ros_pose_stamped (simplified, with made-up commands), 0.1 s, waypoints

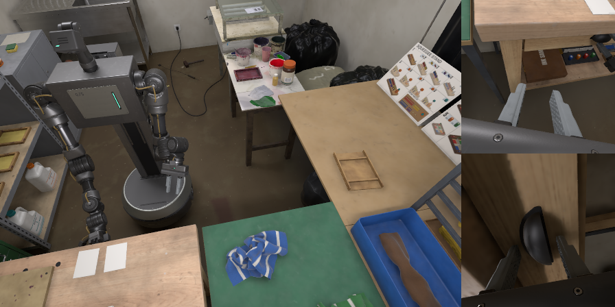R 725 -45 766, 95 30 3, 3 1 -100, 51. L 507 290 908, 68 -24 -69, -34 -94 0, 35. Base. Camera 1117 504 1864, -63 6 -77, 14 99 -4
right_pose: {position: {x: 0.7254, y: -0.0452, z: 0.7662}, orientation: {x: -0.561, y: 0.410, z: -0.426, w: 0.579}}
right_gripper: {position: 0.0515}
left_pose: {position: {x: 0.5073, y: 0.2900, z: 0.9075}, orientation: {x: 0.907, y: -0.158, z: 0.386, w: 0.066}}
left_gripper: {position: 0.0354}
base: {forward: 0.0000, left: 0.0000, turn_left: 0.000}

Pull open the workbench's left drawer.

right_pose: {position: {x: 0.7336, y: -0.0450, z: 0.7664}, orientation: {x: -0.562, y: 0.411, z: -0.425, w: 0.579}}
left_pose: {position: {x: 0.5067, y: 0.2897, z: 0.9075}, orientation: {x: 0.907, y: -0.158, z: 0.386, w: 0.066}}
